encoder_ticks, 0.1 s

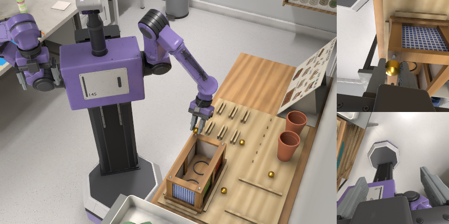R joints 170 28 50 75 41 -159 107, 374 -200 600, 0 0 -100, 0 -100 0, 94. L joints 161 -11 -41 141 75 -55 63, 333 355 189, 23 -25 -94, 71 70 -1, 26. Torso joints 760. Base. Camera 1416 23 1454, -68 13 -72, 20 98 -1
3979,2367,2621,2906,2514,235,3266,94,3882,1928,1585,3654,2903,1419,2763,26,760,0,0,2048

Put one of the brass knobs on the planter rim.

3979,2367,2621,2906,2514,235,3266,94,3879,1932,1583,3653,2903,1422,2758,0,760,0,0,2048
